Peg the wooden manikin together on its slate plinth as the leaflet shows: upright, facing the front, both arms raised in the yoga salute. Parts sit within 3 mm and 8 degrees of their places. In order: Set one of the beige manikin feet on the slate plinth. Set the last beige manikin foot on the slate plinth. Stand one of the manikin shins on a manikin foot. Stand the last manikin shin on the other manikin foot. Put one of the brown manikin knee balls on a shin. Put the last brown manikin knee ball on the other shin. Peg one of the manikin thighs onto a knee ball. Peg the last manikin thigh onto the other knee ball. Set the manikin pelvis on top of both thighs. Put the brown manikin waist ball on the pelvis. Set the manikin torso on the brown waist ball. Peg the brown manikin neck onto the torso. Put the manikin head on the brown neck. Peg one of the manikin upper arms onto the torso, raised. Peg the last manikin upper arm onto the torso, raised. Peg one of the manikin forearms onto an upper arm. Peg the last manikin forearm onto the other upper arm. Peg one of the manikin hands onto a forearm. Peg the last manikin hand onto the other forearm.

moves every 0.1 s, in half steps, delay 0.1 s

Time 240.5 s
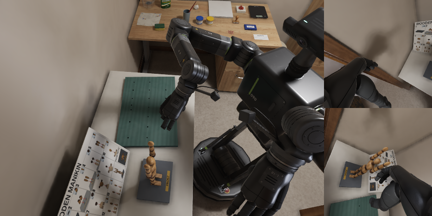C557 R505666349486599510444500417048t514515624i524578625m506579625r490540566l479539560e514631443 L546627276500600500558500581096t515512623i521394624m504394625r487393622l472396602e617618258

done
